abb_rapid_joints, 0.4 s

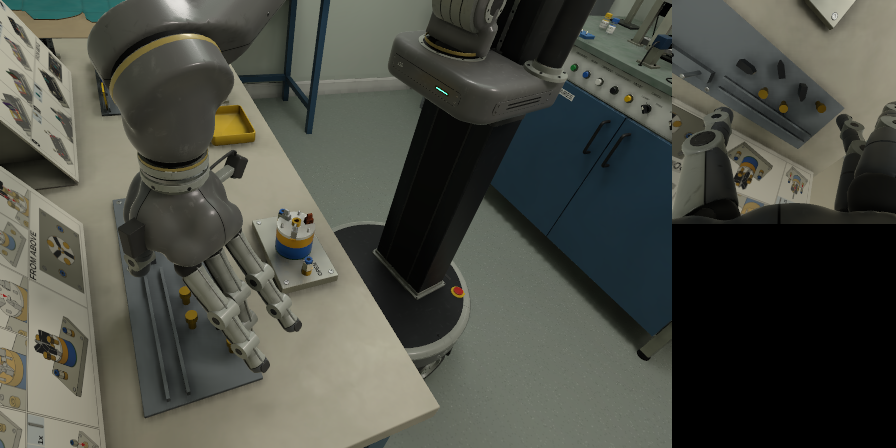R joints -8 64 31 52 -53 84 -106, 743 270 924, 0 0 -100, -43 90 0, 147, tips 0 -84 179, 30 125 157, 0 86 180, -30 124 157. Torso joints 775. Base. Camera 841 601 1357, -51 -55 -66, -81 56 16
MoveAbsJ [-8.5,64.0,30.9,51.8,-53.3,83.7,-105.7], vmax, fine, tool0;
g_MoveTo 146.6;
Set_thumb [0.0,-84.0,179.1];
Set_index [30.3,124.8,157.0];
Set_middle [0.0,85.9,179.8];
Set_ring [-30.3,124.2,157.4];
Set_torso [774.9];
Set_base [0.0,0.0,0.0];

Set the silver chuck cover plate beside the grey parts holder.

MoveAbsJ [-7.9,62.9,31.1,54.0,-53.1,82.6,-105.2], vmax, fine, tool0;
g_MoveTo 149.9;
Set_thumb [0.0,-84.5,175.7];
Set_index [30.3,124.1,156.8];
Set_middle [0.0,82.0,177.7];
Set_ring [-30.3,124.5,157.1];
Set_base [0.2,0.0,0.0];
